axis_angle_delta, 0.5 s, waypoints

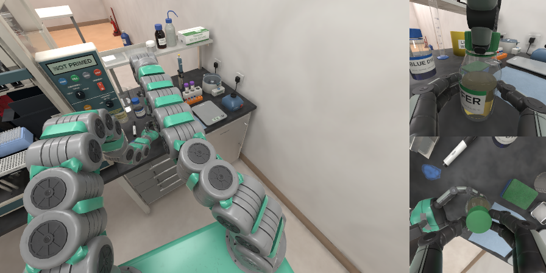R 793 -35 139, 0 0 -100, 77 -64 0, 34, tips 0 -25 145, 12 26 146, -12 25 146. L 790 -31 61, 82 -53 -19, -54 -84 0, 60, tips 0 41 145, 12 -36 146, -12 -36 146. Camera 22 -29 768, 61 -25 -76, -37 -93 0

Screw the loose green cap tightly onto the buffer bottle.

right position: 0.3 0.3 -0.1; rotation: 0.00 0.00 -1.00 53.1; gripper: 1.9; thumb: 0.0 2.8 -1.1; index: 0.0 -2.5 -0.9; middle: 0.0 -2.4 -0.9
left position: 0.0 0.0 0.0; rotation: 0.74 -0.55 0.39 0.2; gripper: 4.5; thumb: 0.0 -3.2 -0.9; index: 0.0 2.6 -0.7; middle: 0.0 2.5 -0.6
